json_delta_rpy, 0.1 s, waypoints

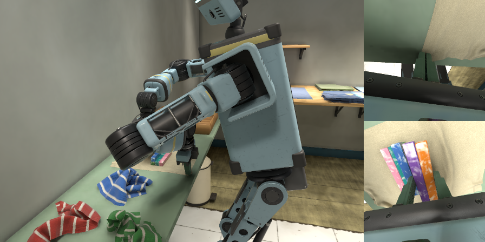R 423 -11 70, 0 1 -100, 100 -1 0, 37. L 214 100 21, 0 -21 -98, -1 -98 21, 1. Base. Camera -40 988 548, 28 -90 -32, -96 -28 -3

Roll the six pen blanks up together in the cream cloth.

{"right": {"position": {"x": -46.4, "y": 2.2, "z": 1.1}, "rotation": {"roll": 0.0, "pitch": -0.1, "yaw": 0.4}, "grip": 0.00}, "left": {"position": {"x": 0.0, "y": -0.4, "z": 0.3}, "rotation": {"roll": 0.3, "pitch": 0.0, "yaw": -0.1}, "grip": 0.00}, "base": {"forward": 0.3, "left": 0.3, "turn_left": 0.0}}
